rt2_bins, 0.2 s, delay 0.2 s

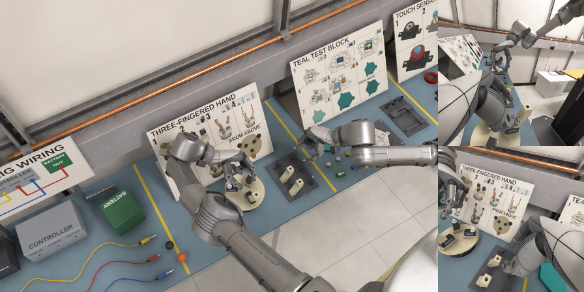R 567 -156 175, 1 39 -92, 100 -4 0, 17, tips 15 27 134, 16 74 135, 7 47 80, -11 43 71. L 603 67 188, -68 -3 -73, 7 99 -10, 17, tips 15 -28 134, 16 -76 136, 7 -46 77, -11 -44 68. Camera 131 446 1407, 44 -27 -85, -59 -80 -5

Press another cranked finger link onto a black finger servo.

0 132 139 122 100 129 126 213 128 128 128 128 128 128 128 128 128 128 128 128 130 147 129 130 127 156 216 128 128 128 128 128 128 128 128 129 128 128 128
